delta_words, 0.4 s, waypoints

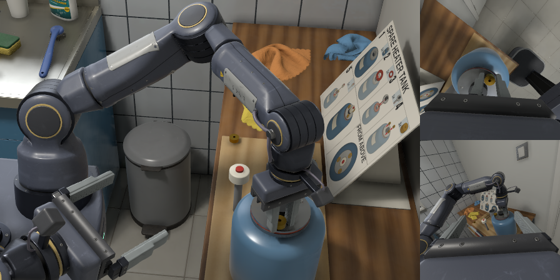R -97 600 537, 70 14 70, 67 21 -71, 110. L 142 792 684, 0 100 0, -91 0 -42, 26. Base. Camera 1773, 1 66 75, 100 -2 0

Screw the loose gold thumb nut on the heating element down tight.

R right 0 tipaway 0 L away 1 cw 4 close 5 B500500500
